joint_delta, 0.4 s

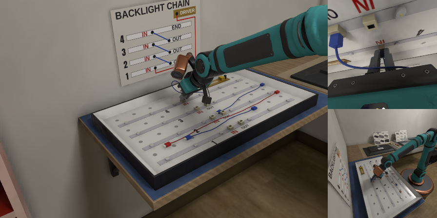R joints 26 8 108 5 24 -6, 771 -341 50, 60 -26 -76, 40 92 1, 12. Camera 276 534 554, 49 -72 -48, -84 -53 -7

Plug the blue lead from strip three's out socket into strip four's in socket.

R499506502494501505488
